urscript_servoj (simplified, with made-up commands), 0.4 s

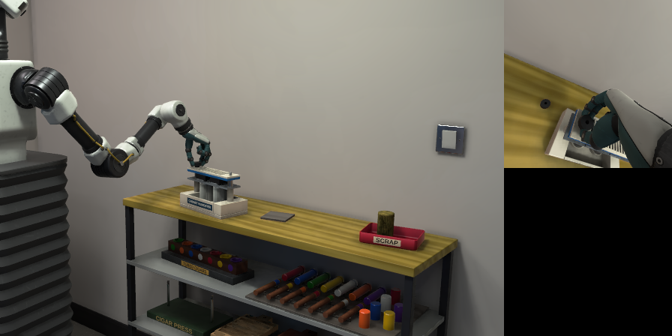R joints 36 6 87 -8 -89 21, 591 -315 163, 0 1 -100, 90 -43 0, 23, tips 11 28 124, 24 65 125, 6 66 125, -10 40 61, -21 39 55. Torso joints 443. Base. Camera -1234 -1573 567, 86 48 -19, 49 -87 2
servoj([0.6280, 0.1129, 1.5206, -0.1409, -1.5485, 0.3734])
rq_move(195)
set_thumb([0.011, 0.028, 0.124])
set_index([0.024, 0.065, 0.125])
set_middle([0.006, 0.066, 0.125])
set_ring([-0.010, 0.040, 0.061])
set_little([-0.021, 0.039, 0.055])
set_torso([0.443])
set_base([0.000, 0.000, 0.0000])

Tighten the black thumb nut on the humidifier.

servoj([0.7659, -0.0224, 1.2095, -0.6193, -1.6905, 1.0569])
rq_move(235)
set_thumb([0.020, 0.044, 0.120])
set_index([0.023, 0.059, 0.123])
set_middle([0.005, 0.056, 0.122])
set_ring([-0.010, 0.041, 0.057])
set_little([-0.021, 0.040, 0.052])
set_base([0.000, 0.000, -0.0002])
